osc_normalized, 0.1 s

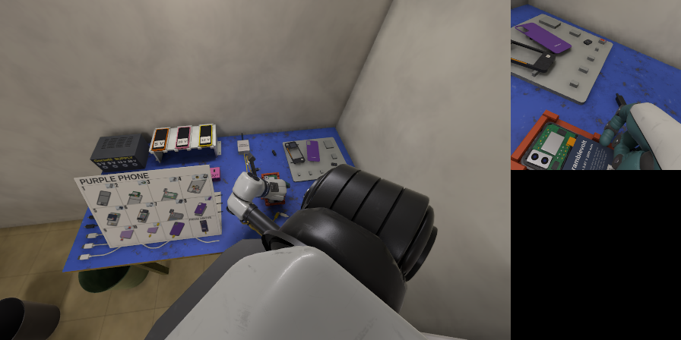R 252 -388 35, 24 -20 -95, -65 -76 0, 28, tips 16 18 107, 16 76 108, 7 45 62, -10 43 56, -22 42 51. Base. Head -47 55. Camera 39 -56 735, 39 -42 -82, -73 -68 0

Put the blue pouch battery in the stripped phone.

[0.000, 0.000, 0.000, 0.000, 0.000, 0.000, 0.73, 0.000, 0.000, 0.000, 0.000, 0.000, 0.000, 0.000, 0.000, 0.000, 0.000, 0.000, 0.000, 0.000, 0.000, 0.000, 0.000, 0.000, 0.000, 0.000, 0.000]
